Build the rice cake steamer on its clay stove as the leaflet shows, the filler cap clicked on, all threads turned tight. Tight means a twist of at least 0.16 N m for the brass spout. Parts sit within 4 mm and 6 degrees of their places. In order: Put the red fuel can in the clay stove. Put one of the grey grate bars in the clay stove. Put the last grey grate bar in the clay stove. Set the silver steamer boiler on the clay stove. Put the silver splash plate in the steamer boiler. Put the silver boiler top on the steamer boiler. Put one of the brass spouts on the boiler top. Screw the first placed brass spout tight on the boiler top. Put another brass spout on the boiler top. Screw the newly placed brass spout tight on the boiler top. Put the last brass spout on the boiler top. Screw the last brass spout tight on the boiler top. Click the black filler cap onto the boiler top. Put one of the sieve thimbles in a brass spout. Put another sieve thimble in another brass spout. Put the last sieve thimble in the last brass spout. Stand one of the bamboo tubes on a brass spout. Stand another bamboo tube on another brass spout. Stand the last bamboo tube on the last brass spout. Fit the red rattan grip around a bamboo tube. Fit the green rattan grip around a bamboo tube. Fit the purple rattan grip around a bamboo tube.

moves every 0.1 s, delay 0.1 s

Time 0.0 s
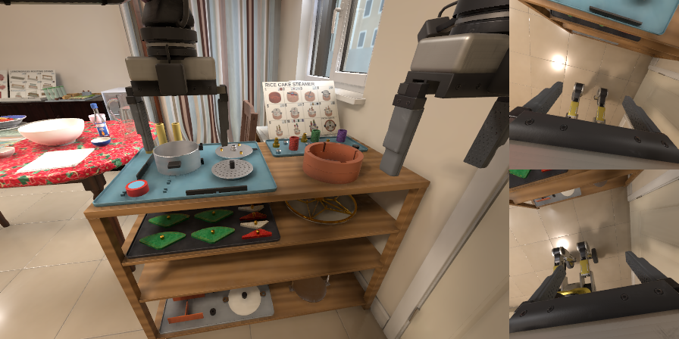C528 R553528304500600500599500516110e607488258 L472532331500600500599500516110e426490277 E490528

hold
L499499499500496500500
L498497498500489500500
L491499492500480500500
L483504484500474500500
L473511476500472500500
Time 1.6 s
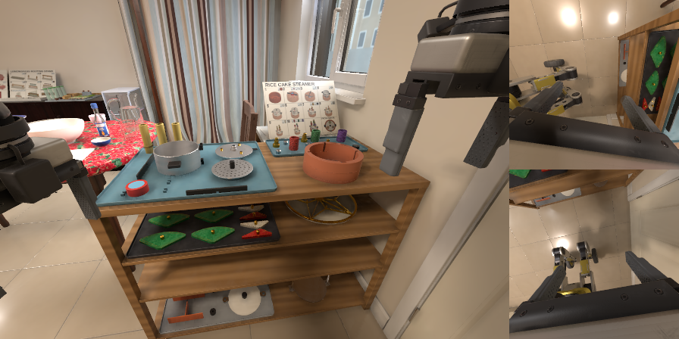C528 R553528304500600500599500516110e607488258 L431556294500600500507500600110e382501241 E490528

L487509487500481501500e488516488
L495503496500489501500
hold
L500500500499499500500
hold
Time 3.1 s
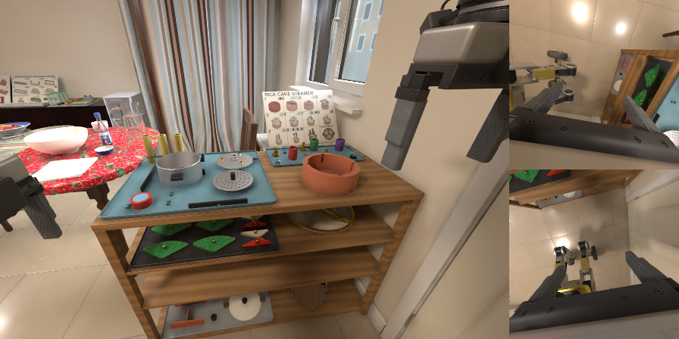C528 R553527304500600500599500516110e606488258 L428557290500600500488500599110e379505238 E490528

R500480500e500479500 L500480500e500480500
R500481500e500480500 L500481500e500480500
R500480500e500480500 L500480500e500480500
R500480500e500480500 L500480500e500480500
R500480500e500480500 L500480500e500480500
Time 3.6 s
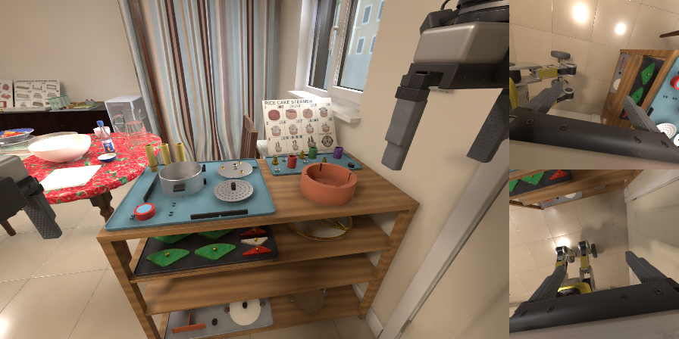C528 R553527304500600500599500516110e606488258 L428556290500600500488500599110e379505238 E490528

R500481500e500480500 L500481500e500480500
R500484500e501481501 L500484500e499481500
R500490500e502486501 L500490500e499485500
R500497500
hold
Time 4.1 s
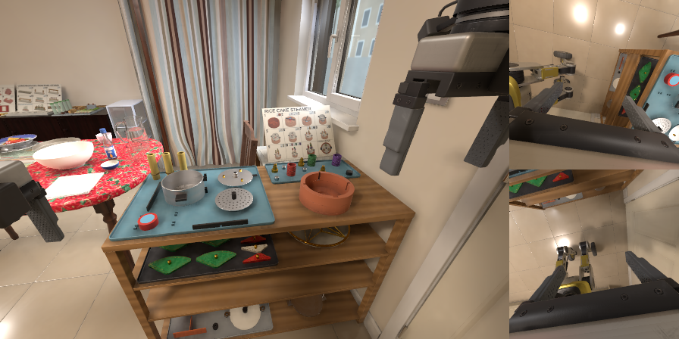C528 R553529304500600500599500516110e607489258 L428558290500600500488500599110e378506238 E490528

hold
hold
hold
B501500501
B504500507
B509500516
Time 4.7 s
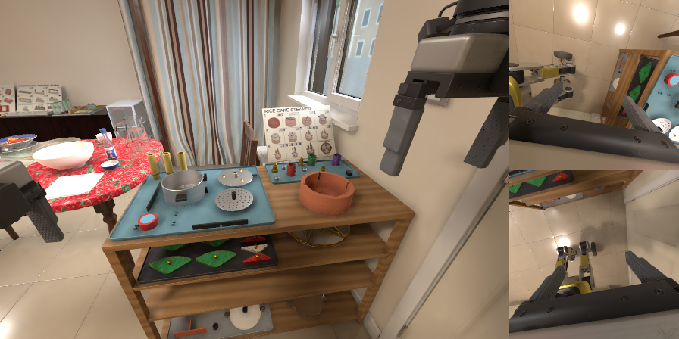C528 R553528304500600500599500516110e606488259 L428558290500600500488500599110e378505238 E490528

B516500525
R499500501 B522501534
B527501543
L499500500 B531501551
R499500501 L499500500 B535502558
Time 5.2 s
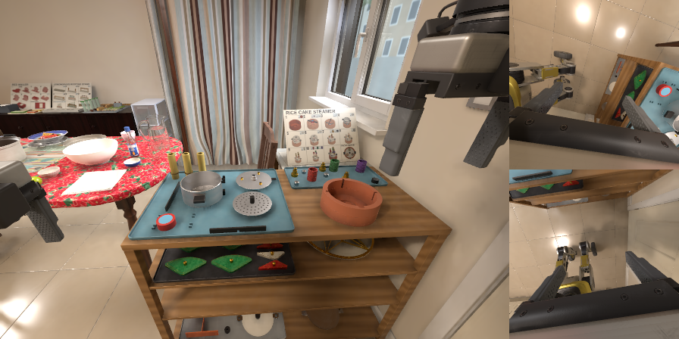C528 R553528304500600500599500516110e605488262 L428558290500600500488500599110e378505237 E490528

L499500500 B539503564
B543503570
B546503575
B548503578
R499500500 B549504580
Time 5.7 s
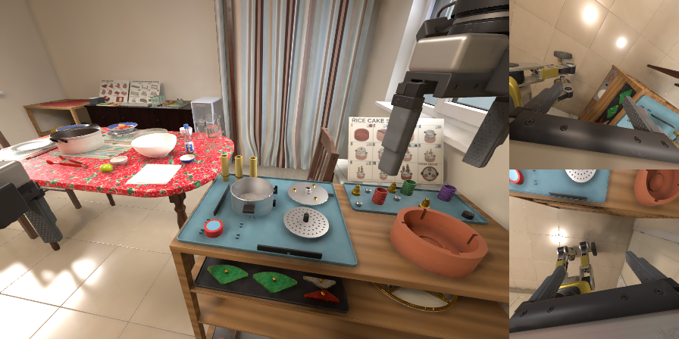C528 R553528304500600500599500516110e606488258 L428558290500600500488500599110e378506238 E490528

B550504582
B550504582
B550503581
B549503579
B547503577
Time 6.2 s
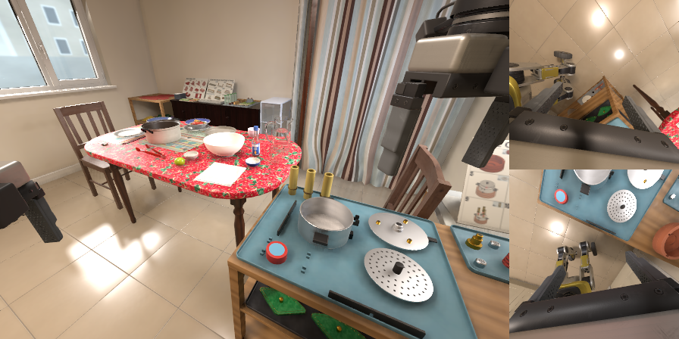C528 R553529304500600500599500516110e606488258 L428558290500600500488500599110e378506238 E490528

B544504573
B541503567
B537502561
B533501554
B529501547
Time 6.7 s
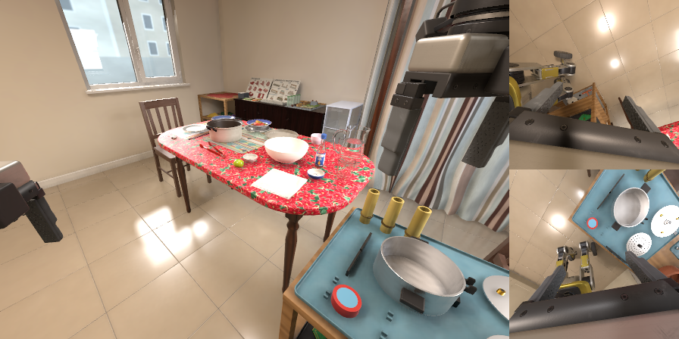C528 R553529304500600500599500516110e606488258 L428558290500600500488500599110e378506238 E490528

B524501539
R501500499 B519501530
L501500500 B513500521
B507500512
R501499499 B502500502
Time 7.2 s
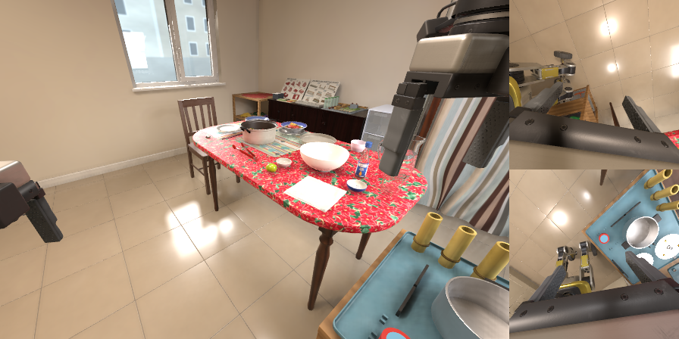C528 R553529304500600500599500516110e607488258 L428558290500600500488500599110e378505238 E490528

B500500492
B499500483
B500500474
R501501500 B500500465
L501500501 B501500456
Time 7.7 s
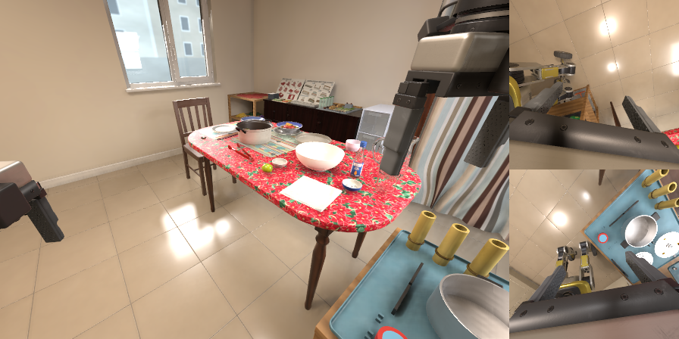C528 R553528304500600500599500516110e607488258 L428558290500600500488500599110e378505238 E490528

B500500449
B500500442
B500500435
B500500429
R501500500 B500500425
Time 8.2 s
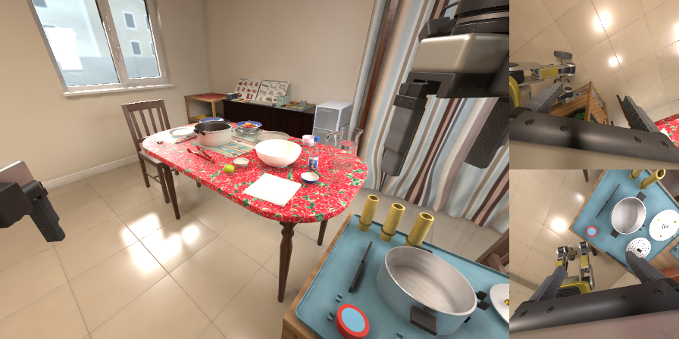C528 R553528304500600500599500516110e608489255 L428558291500600500488500599110e379505242 E490528

B500500422
B500500419
B500500418
B500500418
B500500419
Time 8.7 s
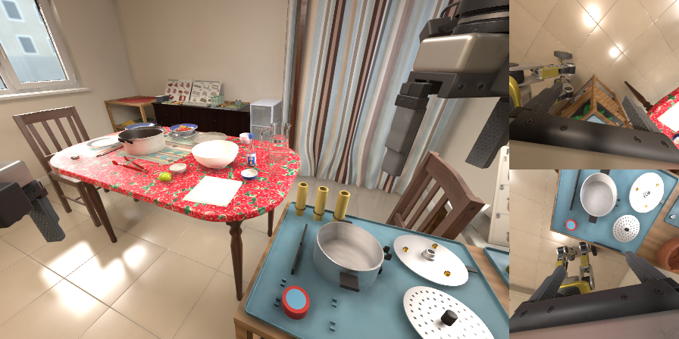C528 R554529304500600500599500516110e608489254 L428558291500600499488501599110e379505242 E490528

B500500421
B500500424
B500500428
B500500433
B500500439
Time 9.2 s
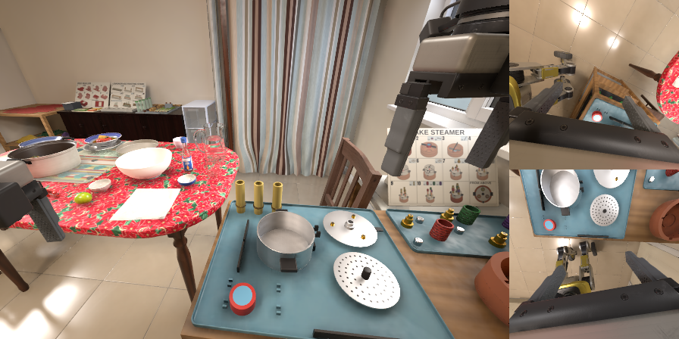C528 R554528304500600500599500516110e607489258 L428558291500600499488501599110e379505239 E490528

B500500446
R499500500 B500500454
B500500462
B500500471
B500500480
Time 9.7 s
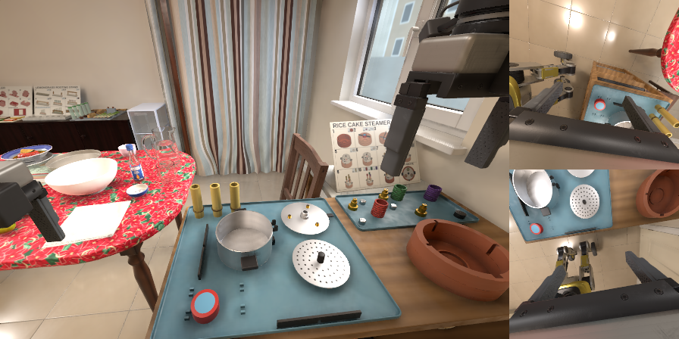C528 R553529304500600500599500516110e607489258 L428558291500600499488500599110e379505239 E490528

B500500489
R499500500 L499500499
hold
hold
hold
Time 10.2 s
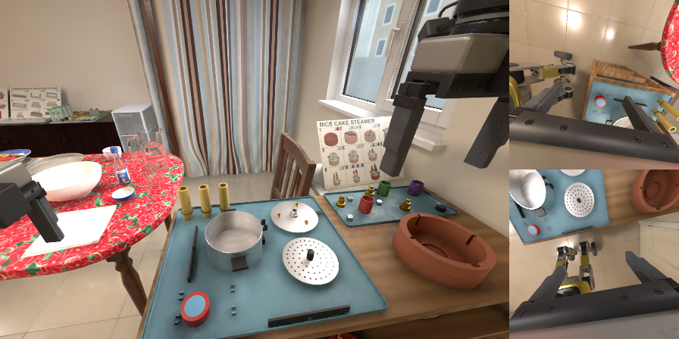C528 R553529304500600500599500516110e607488258 L428558290500600500488500599110e378505238 E490528

hold
E493508
E475526
E456546
E451551
E464537
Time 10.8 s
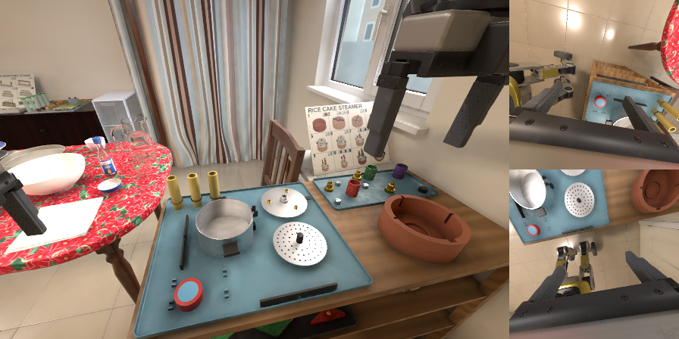C533 R547527309500600500597500524110e604487267 L423556285500600500480500598110e378504229 E486533

hold
hold
hold
hold
hold
hold
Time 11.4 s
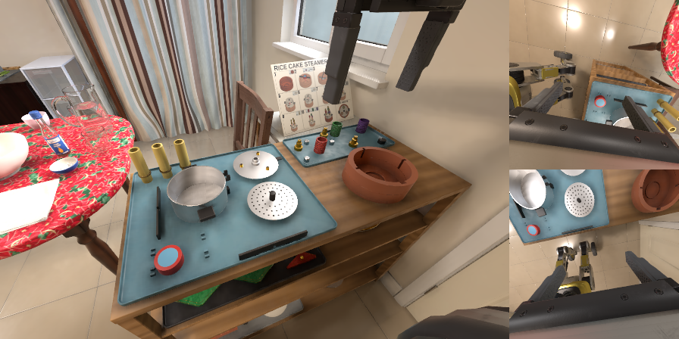C541 R536524315500600500593500536110e598484281 L417554276500600500468500595110e379501215 E478540

hold
R501500501500501500500
R504501502500503501500
R509502504500506502500
R513503507501509503500
R516504508501511504500e514511493
R519507509500513505500e516514492
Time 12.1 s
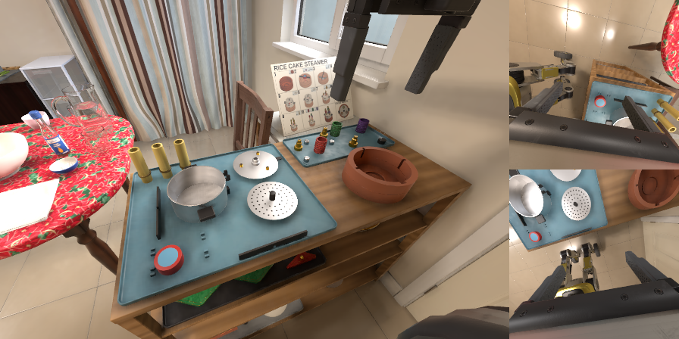C541 R541525317496600501597503526110e601487280 L417554276500600500468500595110e379501215 E478540

R522509510499516506500e519520492
R523513511498518507500e520525494
R523517511497518508500e520529495
R521521511496519509500e520533496
R518526511495519509500e518537498
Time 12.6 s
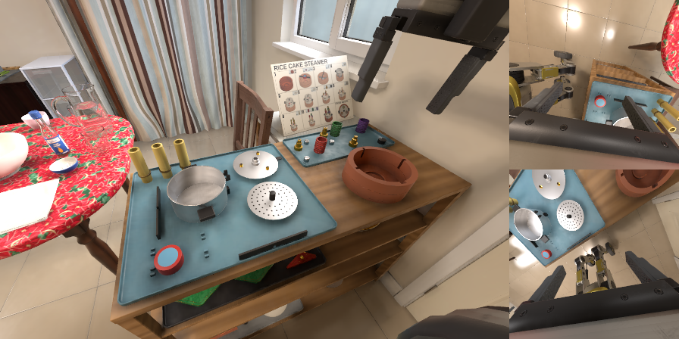C541 R552532323483599500598517495110e611498277 L417554276500600500468500595110e379501215 E478540

R513530510494518509500e515540502
R506534509493516508500e511542506
R498537509492515508500
R489538508490513508500e502546515
R480538506490510507500e495542519
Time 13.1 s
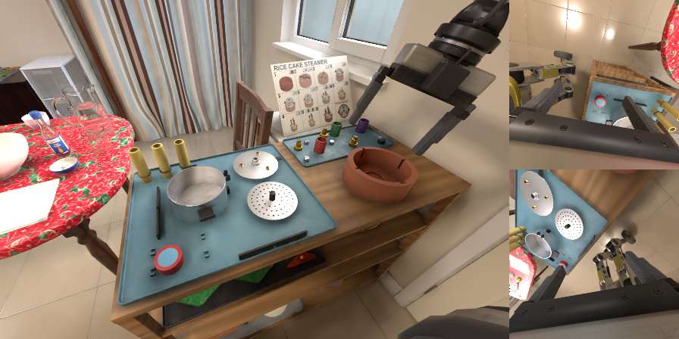C541 R555552329464593494586530459110e618526281 L417554276500600500468500595110e379501215 E478540

R473538505490508504500e490541524
R467538504490506502500e484540527
R461535503491503499500e478534531
R457533500492501497500e473529533
R455529498495500495500e469523533
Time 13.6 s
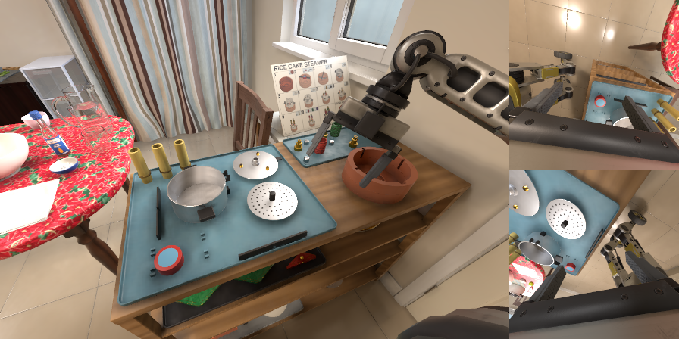C541 R536571330462590481581524447110e609546296 L417554276500600500468500595110e379501215 E478540

R454525495497499493500e467516532
R454521493499498492500e464511531
R456518492501497492500e463506529
R459515491503496491500e462501527
R463512491505496491500e463496524
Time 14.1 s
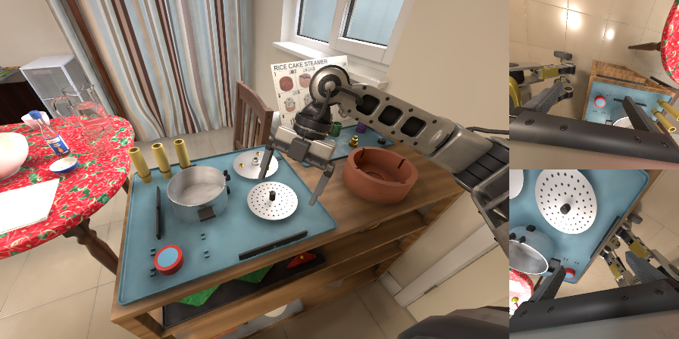C541 R514582327475594478586511449110e593551310 L417554276500600500468500595110e379501215 E478540

R468509492507496491500e466494520
R473508493508497491500e469491517
R477507494508497492500e471491514
R481505495508497493500e475491511
R485504496507498494500e477489509
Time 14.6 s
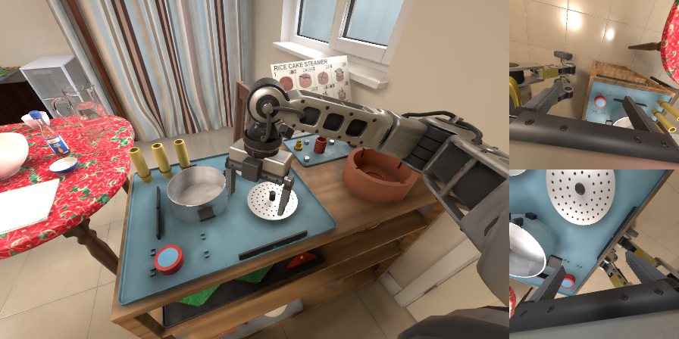C541 R499587324492599490590502456110e575548321 L417554276500600500468500595110e379501215 E478540

R488503497506498495500e482490507
R491502498505499497500e486494504
R494501499504499498500e491494503
Re495497501
R499500500501500500500
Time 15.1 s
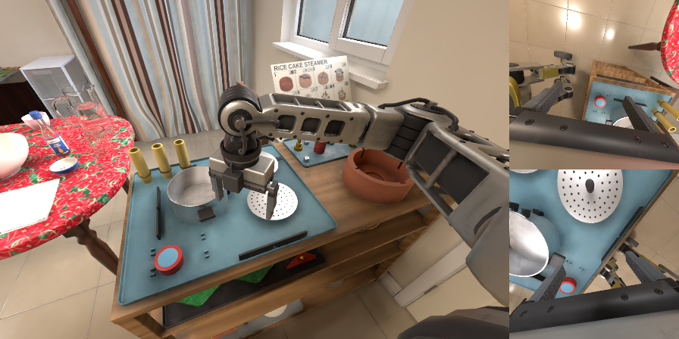C541 R494588322500600500591500459110e565543324 L417554276500600500468500595110e379501215 E478540

hold
hold
hold
R498498499500507500470
R493497497500514500500
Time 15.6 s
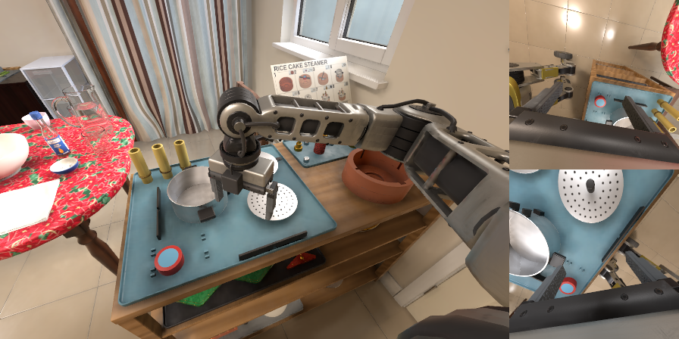C541 R493588322500600500589500455090e565544324 L417554276500600500468500595110e379501215 E478540

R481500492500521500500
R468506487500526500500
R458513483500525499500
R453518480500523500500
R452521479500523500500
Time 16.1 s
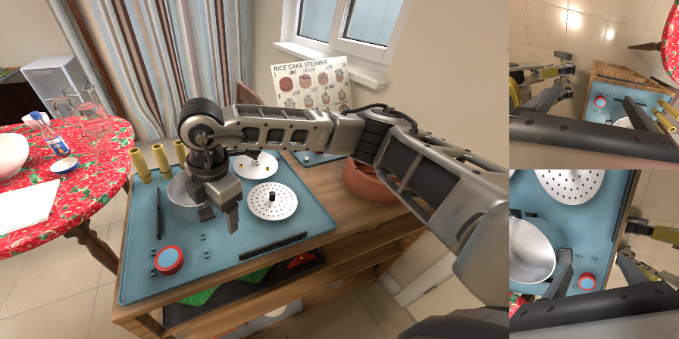C541 R476592315501600500563500422080e546547325 L417554276500600500468500595110e379501215 E478540

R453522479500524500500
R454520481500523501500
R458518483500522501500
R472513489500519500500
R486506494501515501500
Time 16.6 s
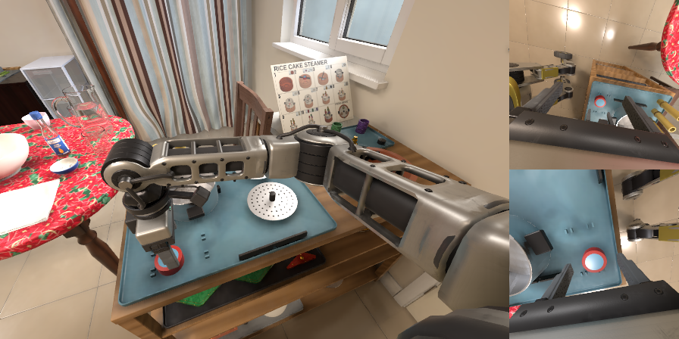C541 R454602306501600499526499404080e524553319 L417554276500600500468500595110e379501215 E478540

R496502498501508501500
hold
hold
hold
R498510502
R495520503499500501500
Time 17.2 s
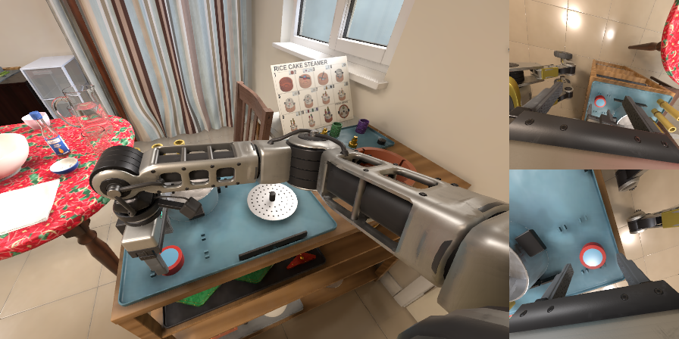C541 R453603306500600500519500402080e523554318 L417554276500600500468500595110e379501215 E478540

R495523502
R497521501
R499518501
R500515500
R500509499
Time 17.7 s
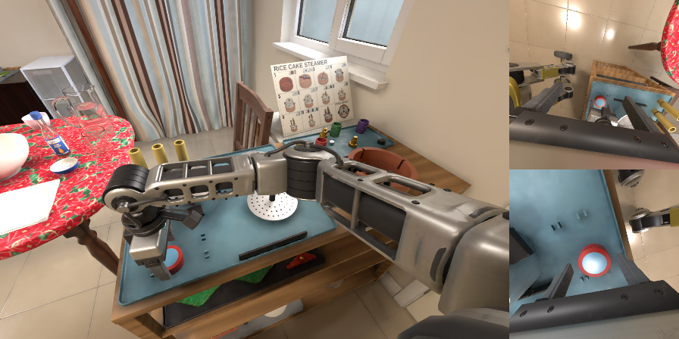C541 R451613307500600499519499402080e523558317 L417554276500600500468500595110e379501215 E478540

R500503500
hold
hold
R500500500500500500460
R500500500500500500460
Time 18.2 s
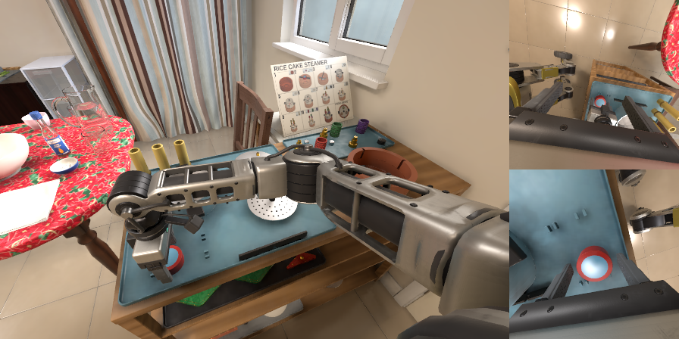C541 R451616306500600499519499402079e523559316 L417554276500600500468500595110e379501215 E478540

R500500500500500500460
R500500500500500500490
R500500500500500500490
R500500500500500500490
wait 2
R500492500
R500479500
R503465502
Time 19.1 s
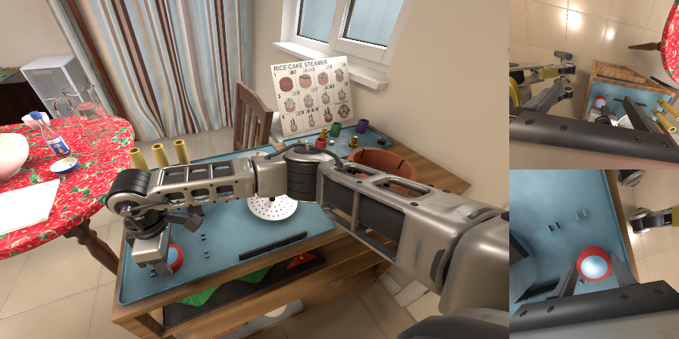C541 R451612306500600499519499402058e523557317 L417554276500600500468500595110e379501215 E478540

R510455505
R524458511
R541471518
R553485523
R557493525
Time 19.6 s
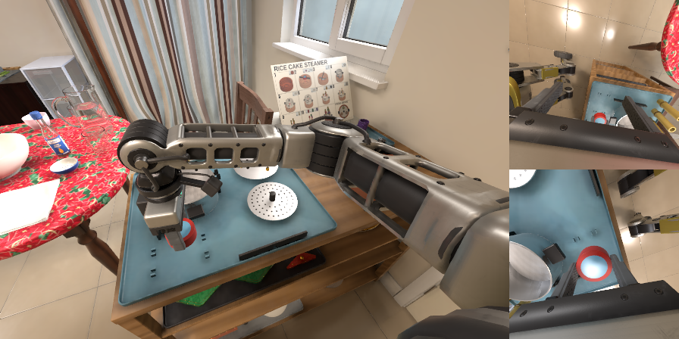C541 R467594314499600500519500402058e538549324 L417554276500600500468500595110e379501215 E478540

R557496526
R557497526
R557498525
R557498525
R557498526
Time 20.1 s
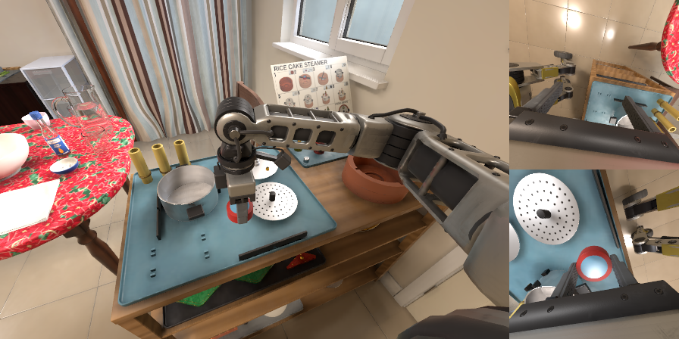C541 R495593326499600499519500402058e564548324 L417554276500600500468500595110e379501215 E478540

R557498525
R556497525
R556497525
R557497526
R557497526
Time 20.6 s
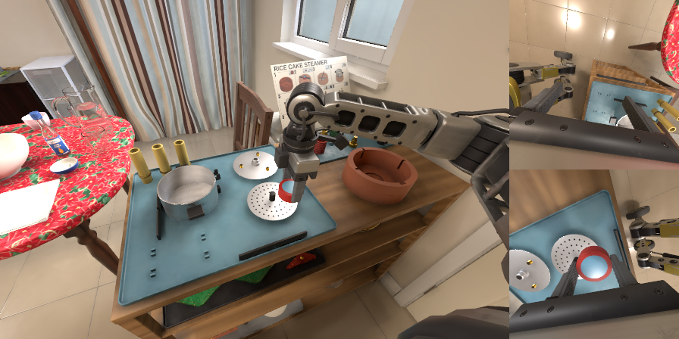C541 R525591339499600499520499402058e590544314 L417554276500600500468500595110e379501215 E478540

R556497526
R556497525
R557497525
R557497525
R556497526
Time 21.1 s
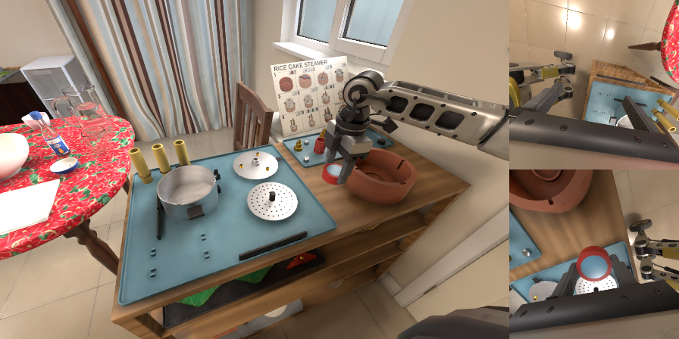C541 R556590353499600499519499402058e605539302 L417554276500600500468500595110e379501215 E478540

R556497526
R556497525
R556497525
R555501525
R552507524
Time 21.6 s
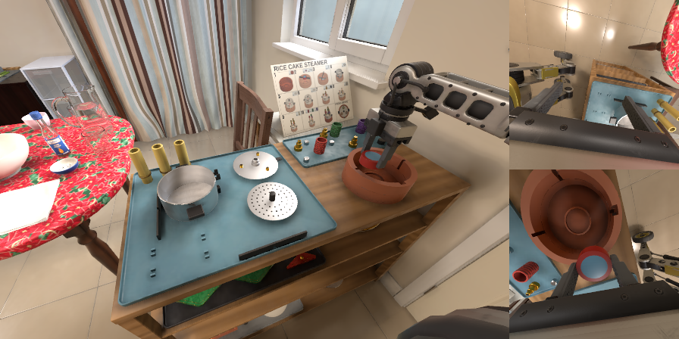C541 R587588366499600499519499402058e609538298 L417554276500600500468500595110e379501215 E478540

R541513519
R524518512
R510516505
R502508502
hold
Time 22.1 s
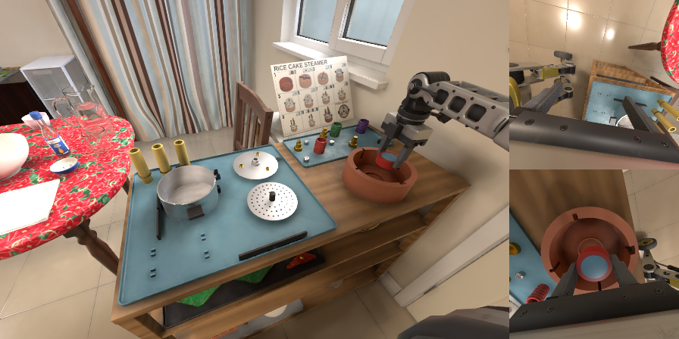C541 R602596373500600499519499402058e606540301 L417554276500600500468500595110e379501215 E478540

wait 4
R499499500
hold
hold
hold
R499511502
R498521503
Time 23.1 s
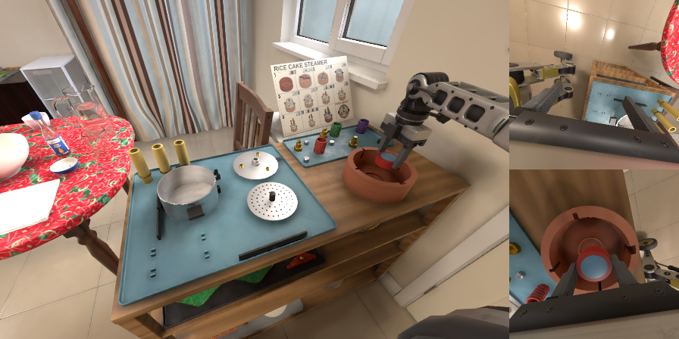C541 R602596373500600499519499402058e605540301 L417554276500600500468500595110e379501215 E478540

R497528503
R497528503
R498525503
R498521503501500501500
R499516501
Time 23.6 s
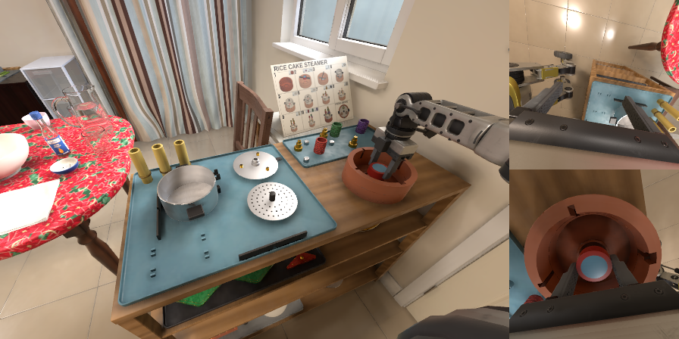C541 R600609374500600499519499402058e603544303 L417554276500600500468500595110e379501215 E478540

R499511500
R500508500
R501506500
hold
hold
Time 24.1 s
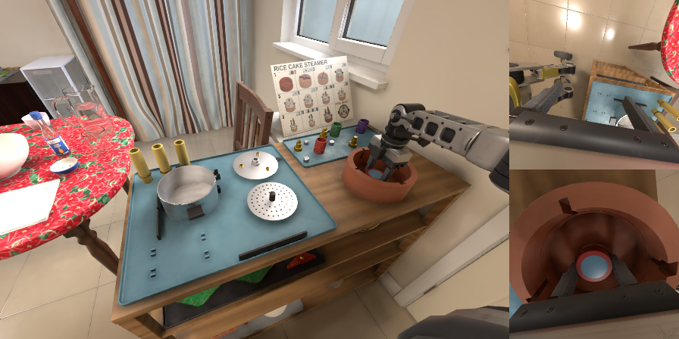C541 R600615375499600500519500402058e602547304 L417554276500600500468500595110e379501215 E478540

R500502500
hold
R500500500
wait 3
R500500500500500500522
hold
hold
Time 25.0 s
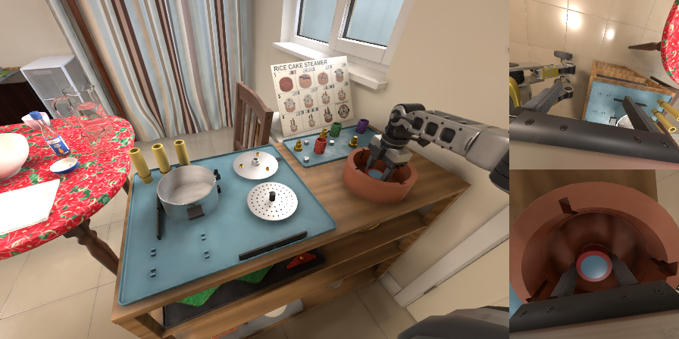C541 R600615375499600500519500402072e602546304 L417554276500600500468500595110e379501215 E478540

hold
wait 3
R500490500
R500477500
R501467500
R500464500
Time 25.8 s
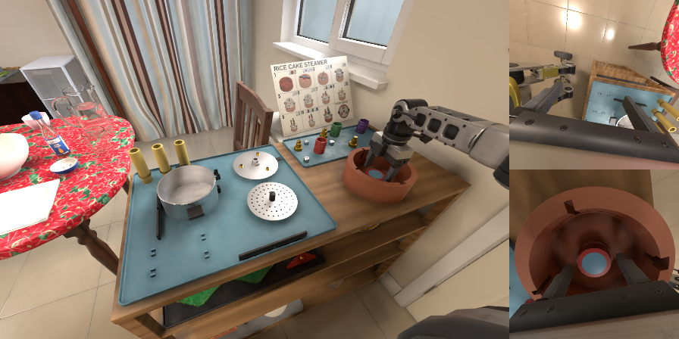C541 R600608375499600500519500402080e603544303 L417554276500600500468500595110e379501215 E478540

R494466499500495500500
R486471496499489500500
R469480491499485500500
R452489487500485500500
R442495484500485500500
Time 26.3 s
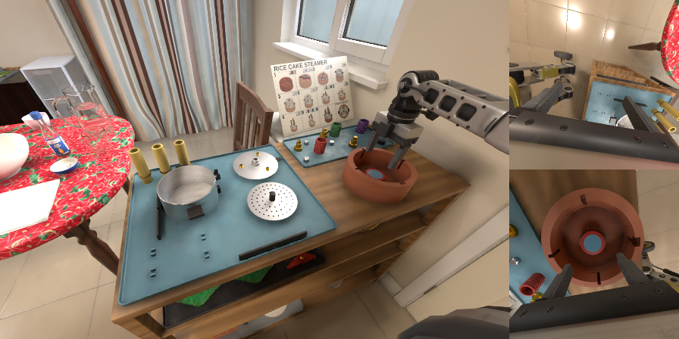C541 R593594373499600500532500405080e605540302 L417554276500600500468500595110e379501215 E478540

R439497484500485500500
R439498484500484500500
R440499483499483500500
R439498483499483500500
R439498484500482500500
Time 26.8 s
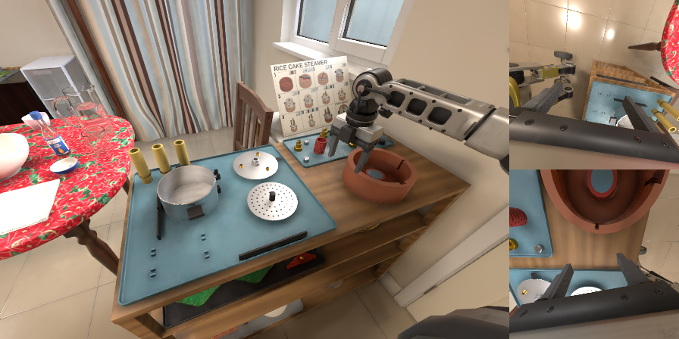C541 R561592365500600500559500419080e602542305 L417554276500600500468500595110e379501215 E478540

R440498484500482501500
R440498484499482501500e471504520
R440498484499482500500e467501521
R440497484500482500500
R440497484500483500500
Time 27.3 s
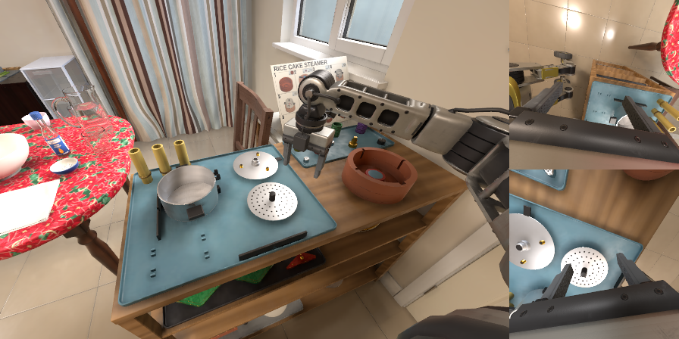C541 R526591355500600499584499446080e583545318 L417554276500600500468500595110e379501215 E478540

R440498484500483500500
R440498484500482501500
R440498484500482501500
R440498484500483500500
R440497484501483500500
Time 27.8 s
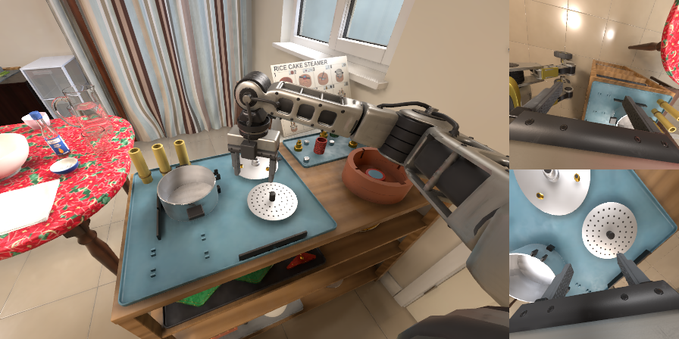C541 R496590348500600499596499473080e563545324 L417554276500600500468500595110e379501215 E478540

R440497484501482501500
R440497484500482501500
R440498484500482500500
R440498484500483500500
R440498484500485501500
